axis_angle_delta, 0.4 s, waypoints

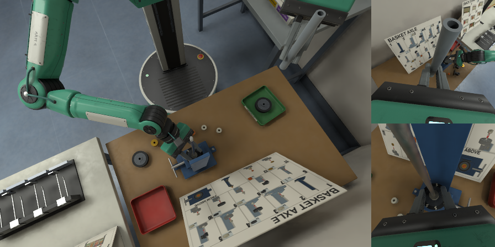R 654 -104 98, 58 40 -71, 58 -82 1, 36. L 578 151 437, 56 -52 -64, -68 -73 0, 15. Base. Camera 757 -125 812, -30 4 -95, 34 94 -7

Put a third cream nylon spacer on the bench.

right position: 0.0 0.0 0.0; gripper: 1.0
left position: 0.1 0.1 0.0; rotation: -0.94 0.32 0.11 0.4; gripper: 0.7
base: 0.0 0.0 0.0
